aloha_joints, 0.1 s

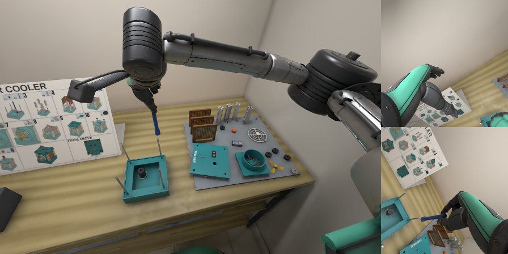R joints 92 27 -76 116 52 -95 55, 454 3 302, 15 -21 -97, 92 39 6, 1, tips 15 35 125, 16 56 126, 7 45 64, -10 42 58, -21 41 52. L joints 114 8 -52 53 54 -106 33, 580 70 566, 0 0 -100, -100 0 0, 96, tips 15 12 123, 21 -106 124, 4 -106 125, -13 -107 122, -28 -104 102. Torso joints 312. Base. Head -14 41. Camera 108 -20 551, 69 -18 -70, -23 -97 1
[1.988, 0.146, -0.899, 0.922, 0.938, -1.849, 0.583, 1.00, 0.015, 0.012, 0.123, 0.021, -0.106, 0.124, 0.004, -0.106, 0.125, -0.013, -0.107, 0.122, -0.028, -0.104, 0.102, 1.613, 0.478, -1.331, 2.030, 0.916, -1.655, 0.967, 0.01, 0.015, 0.035, 0.125, 0.016, 0.056, 0.126, 0.007, 0.045, 0.064, -0.010, 0.042, 0.058, -0.021, 0.041, 0.052, 0.312, 0.000, 0.000, 0.000, -0.237, 0.719]

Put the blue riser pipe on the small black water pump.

[1.987, 0.146, -0.900, 0.921, 0.938, -1.848, 0.583, 1.00, 0.015, 0.012, 0.123, 0.021, -0.106, 0.124, 0.004, -0.106, 0.125, -0.013, -0.107, 0.122, -0.028, -0.104, 0.102, 1.599, 0.332, -1.360, 1.982, 0.875, -1.662, 1.014, 0.00, 0.016, 0.043, 0.122, 0.017, 0.048, 0.124, 0.007, 0.045, 0.064, -0.011, 0.042, 0.058, -0.021, 0.041, 0.052, 0.312, 0.000, 0.000, 0.000, -0.235, 0.719]
